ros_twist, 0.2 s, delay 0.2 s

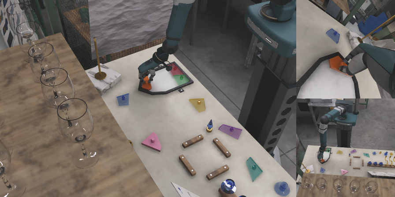R 576 -189 35, 0 -1 -100, 94 -35 0, 5, tips 16 33 124, 16 61 125, 7 45 63. Camera 989 911 1151, -24 -64 -73, -93 37 -1

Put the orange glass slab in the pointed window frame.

twist: {linear: {x: 0.004, y: 0.002, z: 0.000}, angular: {x: 0.01, y: 0.00, z: 0.03}}
gripper: {position: 0.000}
thumb: {thumb_x: 0.000, thumb_y: 0.000, thumb_z: 0.000}
index: {index_x: 0.000, index_y: 0.000, index_z: 0.000}
middle: {middle_x: 0.000, middle_y: 0.000, middle_z: 0.000}
